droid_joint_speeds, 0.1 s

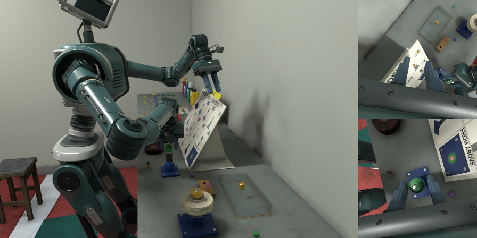R joints 48 53 -71 130 -109 67 -20, 315 -90 910, 0 46 -89, 100 0 0, 39. L joints 73 11 -51 92 -113 97 7, 503 -39 1122, 23 -42 -88, -87 -49 0, 30. Torso joints 440. Base. Camera 294 -1113 1320, 6 96 -28, 100 -7 -3

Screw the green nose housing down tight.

[0.05, -0.05, -0.02, -0.01, -0.01, 0.12, 0.06, 0.64, 0.00, 0.00, 0.00, 0.00, 0.00, 0.00, 0.00, 0.72, 0.000, 0.000, 0.000, 0.00]
